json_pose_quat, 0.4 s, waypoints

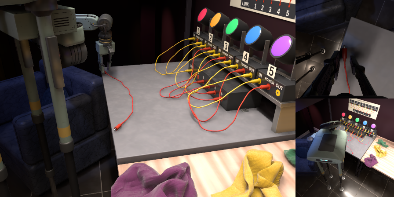R 508 188 35, 3 17 -98, 98 -18 0, 26. Base. Camera -224 -979 516, 60 67 -44, 75 -66 0
{"arm": {"position": [0.508, 0.188, 0.035], "rotation": [0.057, -0.766, -0.637, -0.068], "gripper": 0.026}, "base": [0.000, 0.000, 0.000]}

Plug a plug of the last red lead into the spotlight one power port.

{"arm": {"position": [0.508, 0.187, 0.022], "rotation": [0.057, -0.768, -0.634, -0.068], "gripper": 0.000}}
